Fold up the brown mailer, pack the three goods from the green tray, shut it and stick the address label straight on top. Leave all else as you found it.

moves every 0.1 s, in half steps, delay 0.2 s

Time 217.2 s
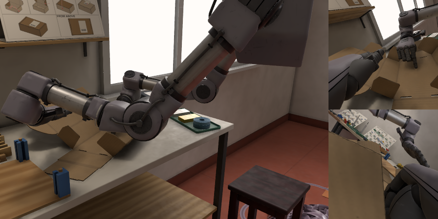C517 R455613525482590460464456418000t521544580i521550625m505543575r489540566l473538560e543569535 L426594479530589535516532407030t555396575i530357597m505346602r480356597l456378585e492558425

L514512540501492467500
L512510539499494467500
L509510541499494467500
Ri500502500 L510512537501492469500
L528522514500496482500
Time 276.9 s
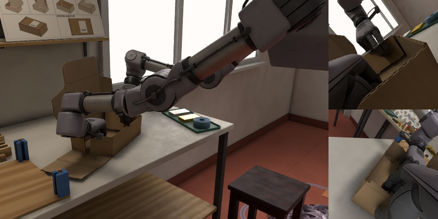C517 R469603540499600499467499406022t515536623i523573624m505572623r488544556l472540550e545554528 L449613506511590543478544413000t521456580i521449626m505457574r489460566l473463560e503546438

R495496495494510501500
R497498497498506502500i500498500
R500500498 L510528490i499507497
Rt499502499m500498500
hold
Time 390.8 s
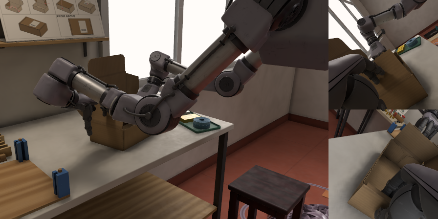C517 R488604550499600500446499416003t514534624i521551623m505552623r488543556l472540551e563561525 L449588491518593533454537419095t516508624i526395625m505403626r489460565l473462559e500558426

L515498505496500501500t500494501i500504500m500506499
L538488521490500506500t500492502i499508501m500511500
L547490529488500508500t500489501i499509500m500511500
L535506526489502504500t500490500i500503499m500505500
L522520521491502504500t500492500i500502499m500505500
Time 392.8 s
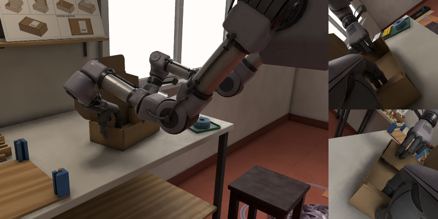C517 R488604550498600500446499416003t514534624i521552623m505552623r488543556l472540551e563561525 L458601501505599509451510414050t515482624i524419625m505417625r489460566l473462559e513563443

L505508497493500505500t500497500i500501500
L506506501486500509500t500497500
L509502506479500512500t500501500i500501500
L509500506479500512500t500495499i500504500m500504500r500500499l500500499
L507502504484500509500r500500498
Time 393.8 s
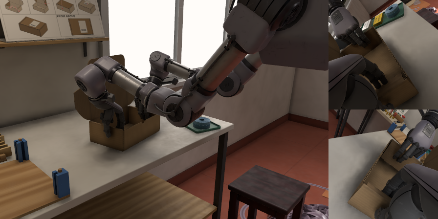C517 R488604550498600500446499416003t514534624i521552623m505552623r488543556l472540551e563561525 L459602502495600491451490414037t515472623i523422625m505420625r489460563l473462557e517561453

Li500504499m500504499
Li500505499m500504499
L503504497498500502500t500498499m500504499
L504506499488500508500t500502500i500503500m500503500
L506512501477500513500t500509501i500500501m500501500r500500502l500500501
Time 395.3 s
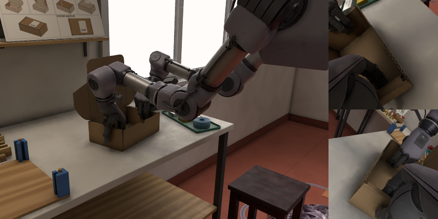C517 R487604549498600500446499416003t514535623i521553624m505553623r488543556l472540551e563561525 L458609502482594470453465419043t515480624i523422625m505422626r489459564l473462559e523559461

Lt500497500
Lt500497500
Lt500497500
Lt500495499i500504500m500505499
Lt502479494i499512498m500513496r500500499l500500498
Lt504466486i498520495m500520493r500500497
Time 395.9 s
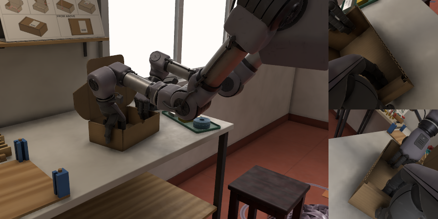C517 R487604549498600500446499416003t514535623i521553624m505553623r488543556l472540551e563561525 L458609502482594470454465418037t515474624i523423625m505422626r489460564l473462559e523559461

Lt504466484i498521494m500521492l500500497
Lt504467485i498521494m500522492r500499498
Lt504468485m500519492r500499498l500500498
Lt504467484i499509498m500510497l500500498
Lt505466483m500507499r500500498l500499498
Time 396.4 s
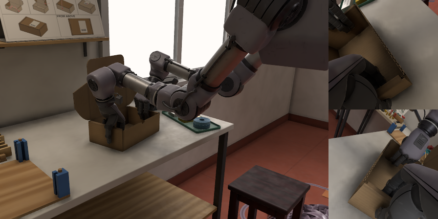C517 R487604549498600500446499416003t514535623i521553624m505553623r488543556l472540551e563561525 L458609501482593469453464419006t515463621i521443621m505442620r488456560l473462556e522559461

Lt505466482i500506499m500508498r500500498
Ll500499498
Lt505466481i500507498m500509497l500499498
hold
Ll500499498
hold
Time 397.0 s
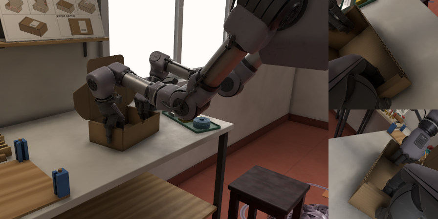C517 R487604549498600500446499416003t514535623i521553624m505553623r488543556l472540551e563561525 L458609501482594470453465419006t515462622i521442622m505441621r488455559l472460553e522559461

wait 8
L505502497500500500500t504466481i500506498m500510496l500501499
hold
hold
hold
L505502497500500500500
hold
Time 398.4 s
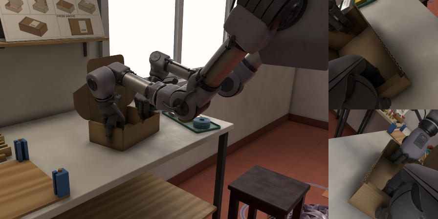C517 R487604549498600500446499416003t514535623i521553624m505553623r488543556l472540551e563561525 L458609501482594470452465420006t515462622i521442623m505441621r488455559l472460552e522559461

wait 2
Lt503475489i500504499m500508497
Lt501492498i500501500m500502499
Lt500501500i500499500m500499500r500500501
Lr500500501
Lt500500499i500499500m500498500r500499500
Lt500500499i500499500r500500499
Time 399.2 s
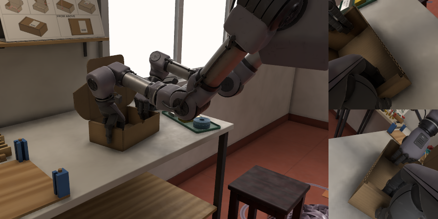C517 R487604549498600500446499416003t514535623i521553624m505553623r488543556l472540551e563561525 L458609501482594470452465420009t515464623i522441623m505440621r488455559l472460551e522559461

L503500497500498498500i500499500m500498500
L504488499505496495500i500499500m500499500
L506476501510496494500m500501500
L506470499510498494500i500501500m500502500
L505470497510500494500m500503500
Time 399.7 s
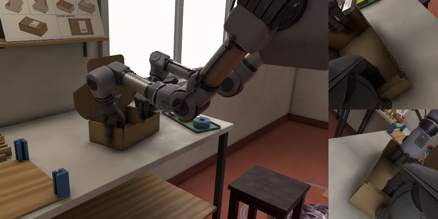C517 R487604550498600500446499416003t514535623i521553624m505553623r488543556l472540551e563561525 L458607502484595472453468418014t515467622i522439623m505438621r488455559l472460551e522559460

L499482494517500489500i500502500r500501500
L494492489523498487500t501493498i500502500m500501500l500500501
L493496484528498486500
L491496484528496484500t501490497
L491496484528496484500t501487497r500501498
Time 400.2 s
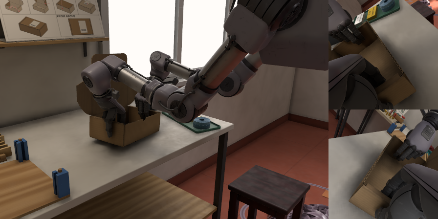C517 R488604550498600499446498416003t514535623i521553624m505553623r488543556l472540551e563561525 L460603503492599486450484415016t514472624i522441623m505441621r488454561l472460552e518561454

L489496483530496484500t501485496r500502497
L489496483531496482500t502482495r500503496
L489496483528496484500t501492499i500495502m500495504r501509501l501503507
L487496485519494490500t501495500i500498503m500498504r501509501
L491500486t501495500i500499502m500500503
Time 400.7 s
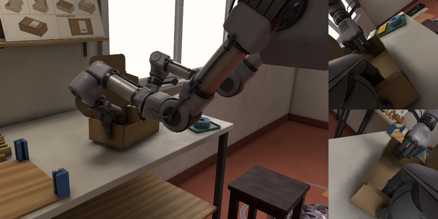C517 R487604549498600499446498416003t513536623i521553624m505554623r488543556l472540551e563561525 L460603502506599509449511415020t514476625i522442623m505441622r488452565l472460553e513563443

Lt500501500i500504500m500504500r500501501
Li499506500m500505500
L504504499m500505500
Li499506500m500505500
Li499506499m500505500
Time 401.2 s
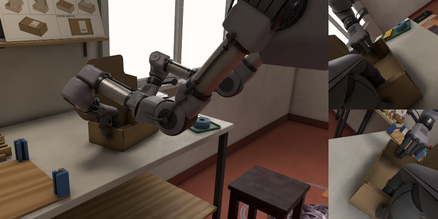C517 R487604549498600499446498416003t513536623i521554624m505554623r488543556l472540551e563561525 L458603501509599515451517414014t515472624i521443626m505443625r489460566l473463559e512563440

Lt500499500i500502499m500501500
Lt500494499i500503499m500502499r500500499
Lt501490498i500504498m500503498r500500497l500500498
Lt501487497i499506498m500505497
Lr500500497l500500497
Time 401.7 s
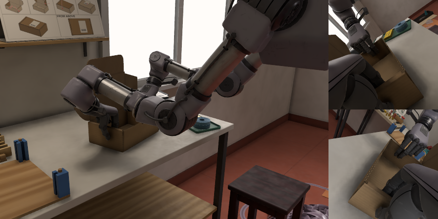C517 R487604549498600499446498416003t513536623i521554624m505554623r488543556l472540551e563561525 L458603501509598515451517414007t515469624i521448625m505447625r489460564l473463559e512563440

L506502501t501488497i499507498m500505498r500500497
L508502502l500500498
Lr500500497l500500498
Ll500500498
Lr500499497l500499498
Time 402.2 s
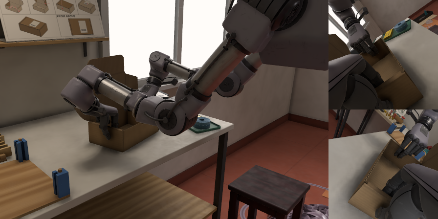C517 R487604549498600499446498416003t513536623i521554624m505554623r488543556l472540551e563561525 L458603501509599515451517414006t515469624i521449625m505448625r489460560l473463555e512563441

hold
L506506499498500502500t503476491i499512495m500509495r500498499l500499499
L507508497493498505500t505463482i498519490m500516490l500499499
L507508497488498508500t506460480i498521489m500517489r500499499l500499499
L507510495486498507500t506460479i498522488m500519488r500499499l500499499
L508510493489498506500m500519489l500499499
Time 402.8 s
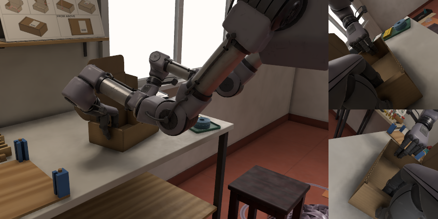C517 R487604549498600499446498416003t513536623i521554624m505554623r488543556l472540551e563561525 L458603501506599511452513413004t514467624i521449625m505449624r488458557l473461553e513564442

Ll500499499
L506510493
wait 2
R518528502 L507510495 B501500502
R527528508501504496500 L512510503498502500500 B502500506
R534528514501506496500 L518510510498506500500 B503500511
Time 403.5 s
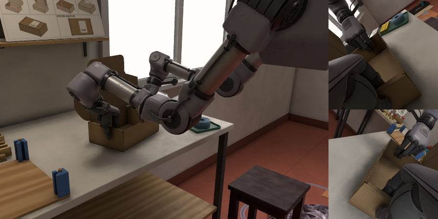C517 R487604549498600499446498416003t513536623i521554624m505554624r488543556l472540551e563561525 L458603501502600506452506413003t514467624i521450625m505449624r488457556l472460551e515564444

R539528517499506496500 L521510515498506500500 B504500514
R541528517499506496500 L521510517498506500500 B504499515
R538528514 L520510513 B504499514
R530528511500504498500 L515510507498502500500 B502500510
L508510500498502498500
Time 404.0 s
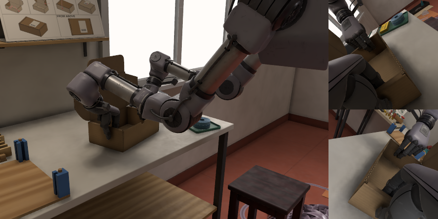C517 R487604549498600499446498416003t513536623i521554624m505554624r488543556l472540551e564564526 L458603501502600506452506413003t514467624i521450625m505449624r488457556l472460551e516563447

L506510493
R515528499499500496500 L506510491498500500500t508460479i498523488m500518489
hold
hold
R507502497500500500500 L507506497500500500500
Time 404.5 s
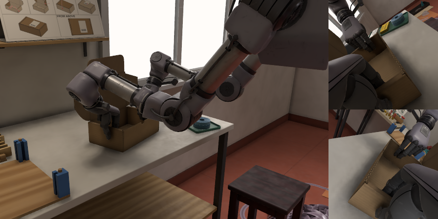C517 R487604549498600499446498416003t513536623i521554624m505554624r488543556l472540551e564565526 L458603501503600506452506413003t514467624i521449625m505449624r488457556l472460551e516562447

L507512497
L505518497
L503522497
L505528495t506460479i498521489m500518489
L505530495
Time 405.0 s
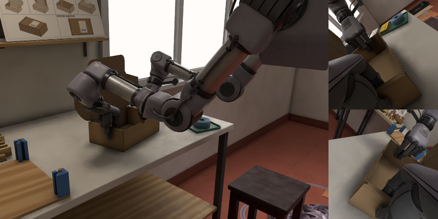C517 R487604548498600499446498416003t514536623i521554624m505554624r488543556l472540551e564565526 L458603501502600506452507413003t515467624i521450625m505449624r488457556l472460551e516562447

L505532495
L505534495
hold
hold
L508532493
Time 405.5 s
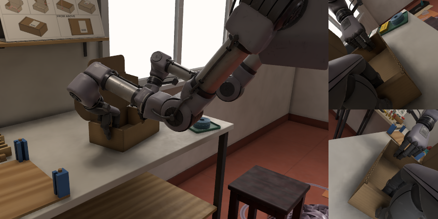C517 R487604548498600499446498416003t514536623i521554624m505554624r488543556l472540551e564565526 L458604501502600506452506413003t515467623i521450625m505449624r488457556l472460551e516562447

L512532490
L515532489
L514534491
hold
hold
R504502499t503522492i499490496m500490495
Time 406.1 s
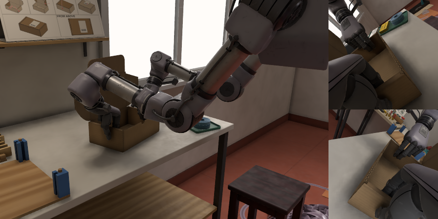C517 R487604548498600499446498416003t514536624i521554624m505554624r488543556l472540551e564565526 L458604501501600507452506413003t514467623i521450625m505449624r488457556l472460551e517563447

R504498499498500500500t500499500i500499500m500499500 L514536491
R502496498496500499500i500501500m500501500
R504490499t500501500i500500499m500499500
R506472499496502501500t500502499i500500499m500500499
R509456498495504503500m500500499 L514536491
R510448500495504503500t500498499i500503500m500503499
R512450509493506503500i500503500m500503499r500499501l500499501
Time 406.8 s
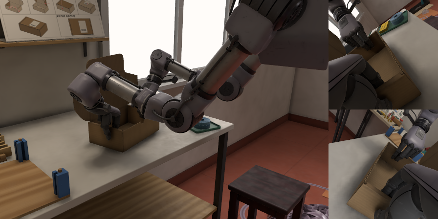C517 R487599548497600496445495416008t514534624i521556624m505557625r488543556l472540551e564565527 L458604500501600506452506413003t514468624i521450625m505450624r488457556l472460551e517563446

R515466534488510508500t501494500i501508501m500507500r500498504l500498504
R520486558482512515500t501492501i501510501m500509501r500498506l501498505
R523496571480512516500t501491501i501511501m500511501r500498506l500499505
R523496575480514518500t500490501i501511500m500511501r500499505l500500504
R521496572480516518500t500490500i501511500m500511500r500500504l500500503
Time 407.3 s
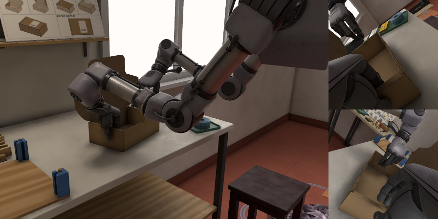C517 R489589557488598486440482422024t515526624i522566625m505566625r489541561l473538555e573565542 L458604501501600507452506413003t514467623i521450625m505449624r488457556l472460551e517563447

R522496570482514519500t500489500i501511500m500511500
R520496570482514519500t500489500i501511500m500511500
R520496570480516518500t500489500i501511500m500511500l500500501
R518496567480514516500
R517496563484512515500
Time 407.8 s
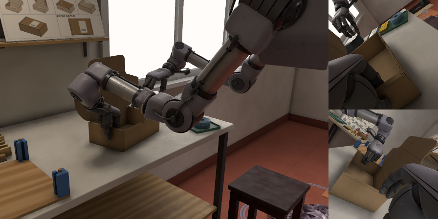C517 R492587578467589470435455439062t515509624i524585625m505586625r489540566l473538559e586561561 L458604501501600507452506413003t514467623i521450625m505449624r488457556l472460551e517563447

R512498537490510510500
hold
hold
R505504497
hold
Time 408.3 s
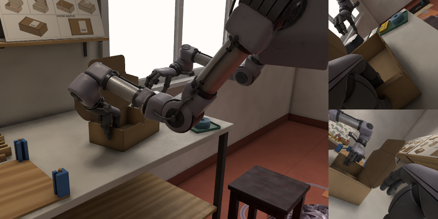C517 R494586587458584465435446447069t515505624i524589625m505589625r489540566l473538560e590558567 L458604501501600507452506413003t514467623i521450625m505449624r488457556l472460551e517563447

Rt501500500
R507502497t517508501i501509499m500504501r500500501
Rt545533494i503528492m500517501r500499516l500499506
Rt554558477i504541482m500540494r499525548l499507528
Rt535573460i504539477m500549485r494577547l492544543
Rt495569457i503522484m500538482r492597516l484580521
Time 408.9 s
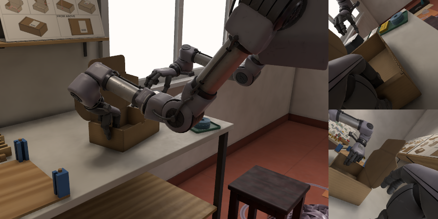C517 R494586587458584466435446447063t560535618i527617618m505610626r489541589l473537570e590558567 L458604501501600507452506413003t514467623i521450625m505449624r488457556l472460551e517563447

Rt483542472i501509492r493573486l485570498
Rt487517490i501506494m500509492l492536485
Rt493503500i500501500m500497502r499509492l498509492
Rt494494509i499493507m500451520r502478513l501497502
Rt488487515i498480517m500402500r507423512l509458514
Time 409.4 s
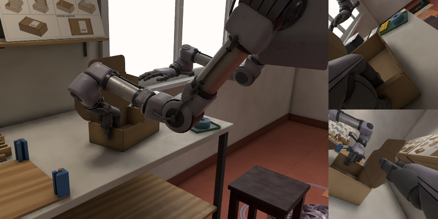C517 R494586587458584466435446447030t560601576i530641599m505650607r480639603l457617591e590558567 L458604501501600507452506413003t514467623i521450625m505449624r488457556l472460551e517563447

Rt481481515i497476517m500406457r508401473l516424493
Rt481484510m500448440r505430440l514431460
Rt486490504i499489506m500488459l506466454
Rt493495502i499493503l501494475
Rm500499495r500501494l500500494
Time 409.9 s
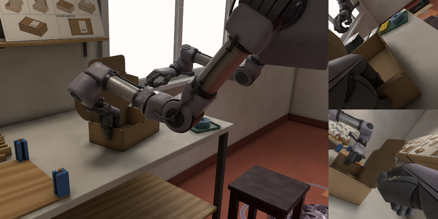C517 R494586587458584466435446447000t537582594i527616619m505541573r489537571l473537571e590558567 L458604501501600507452506413003t514467623i521450625m505449624r488457556l472460551e517563447

R500504500t499499500l500500496
R477512513500500502500
R453520529497498503500
R448520530
R458516524500500502500
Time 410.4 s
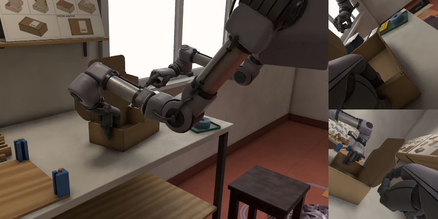C517 R489587590457583465436445447000t533578594i526610621m505540564r489538558l473536555e580553568 L458604501501600507452506413003t514467623i521450625m505449624r488457556l472460551e517563447

R465518519
R470512496500500500500
R479510467
R484512453
R486508454
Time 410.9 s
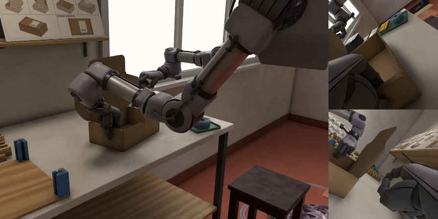C517 R477590592456582463437443447000t533579594i526610621m505540564r489538558l473536555e565543569 L458604501501600506452506413003t514467623i521450625m505449624r488457556l472460551e517563447

R501504466
R522504472
R538504476
R545504473
R543504460498504500500
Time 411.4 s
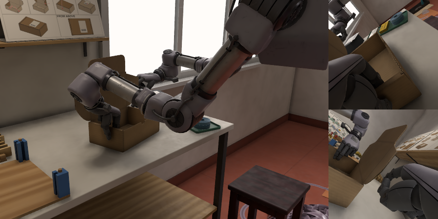C517 R478591582456582464437443447000t533579594i526610621m505540564r489538558l473536555e573554562 L458604501501600507452506413003t514467623i521450625m505449624r488457556l472460551e517563447

R538504447498506502500
R528506437498508502500
R515506434498512502500
R501506431498516502500
R488506432497518503500
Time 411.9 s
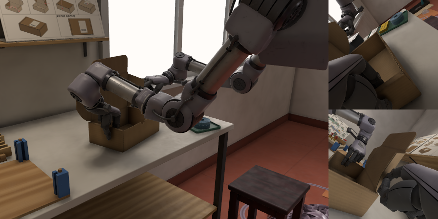C517 R485592571453582466434442452000t533579594i526609622m505540564r489538558l473536555e589567552 L458604501501600506452506413003t514467623i521450625m505449624r488457556l472460551e517563447

R474504441497520503500
R463504455500520502500i500502499
R459504473500516502500
R464506488500512502500
R466504497500510502500
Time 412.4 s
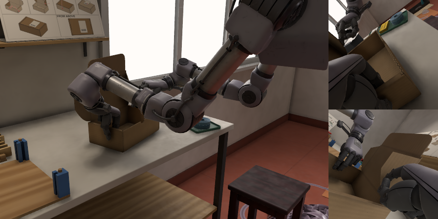C517 R478592556446580473428440465000t533579594i526608622m505540564r489538558l473536555e587573535 L458604501501600506452506413003t514467623i521450625m505449624r488457556l472460551e517563447

R469502499500510500500
R482502498
R498502498i500503500
R527502489500498500500
R553498481500496500500i500503499
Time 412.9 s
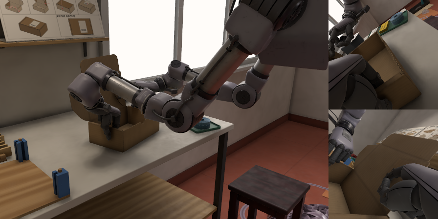C517 R469592556443579477427438471000t533579594i526609621m505540564r489538558l473536555e582572532 L458604501501600507452506413003t514467623i521450625m505449624r488457556l472460551e517563447

R569498476500494498500i500503498
R568496478500492498500
R569494495501490496500i500501500
R573490514502486492500i500498501
R575486523504482493500i500496501
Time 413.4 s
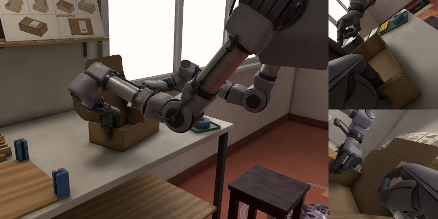C517 R483590552444579475428439467000t533579594i527614620m505540564r489538558l473536555e596576532 L458604501501600507452506413003t514467623i521450625m505449624r488457556l472460551e517563447

R571486522504482493500
R546494512501490494500
R518500504499496496500
hold
hold
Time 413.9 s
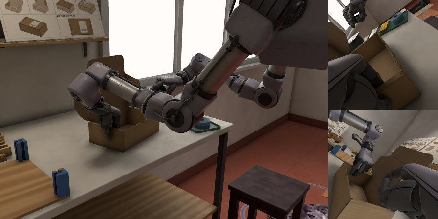C517 R498587556452583471429444457000t533579594i526610621m505540564r489538558l473536555e606573543 L458604501501600507452506413003t514467623i521450625m505449624r488457556l472460551e517563447

R506502499500500500500
hold
L507506495498500498500t503476491i499512494m500510494
L510514490495500497500t500498500i500501500m500501500
L511518488495500497500t500501500i500500499m500500499
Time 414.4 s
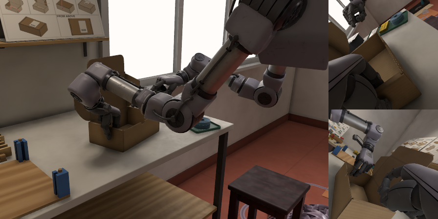C517 R498587557453583471429444456000t533579594i526610621m505540564r489538558l473536555e606573544 L458603501501600506452506413003t514467623i521450625m505449624r488457556l472460551e516563447

L509510488493500496500i500500499
L504488491497498497500i500501500
L501466494501496496500i500501500m500499500
L499450496505496497500t500502499i500497500m500496500
L498446498507496497500t501505500i501489499m500489501r500502503l500501503
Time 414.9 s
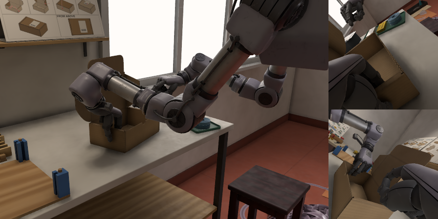C517 R499587556453583471429444457000t533579594i526610621m505540564r489538558l473536555e606573544 L460602498504600502453504412008t514470624i521448626m505448624r488457556l472460551e517563446

L488458487509494496500t501503500m500493501r500502504
L466476468516490493500t501503501i501490500m500493501r500501505l500502505
L447490454523486491500t500505500i501492500m500493500r500501506l500501504
L440494448525486489500t500507500i501491500m500490500r500501505l500501504
L441494452526486491500t500510500i501490500m500489500r500501504
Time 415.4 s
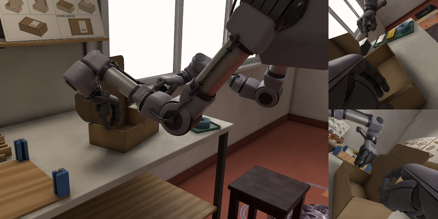C517 R499587557453583471429444456000t533579594i526610621m505540564r489538558l473536555e606573544 L456591494507599513459515410023t515475624i522436625m505437625r488459561l473462556e510563435

L442494455526484491500t501511501i501490501m500489501l500501502
L445494453524484491500t500511500i501490500m500489500
L443494453524486493500t500511500i501489500m500489500l500500501
L442494455524486493500t500511500i501489500m500489500
L444494457524484493500t500507500
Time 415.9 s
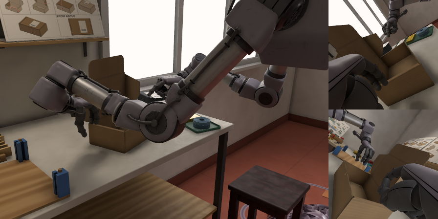C517 R499587556453583471429444457000t533579594i526610621m505540564r489538558l473536555e606573544 L440589482512592537474539412055t515490624i523420625m505420625r489460566l473463559e499558416

L454494465520488494500t500502500
L479498483511494496500t500499500
Lt500498500
hold
L500502500
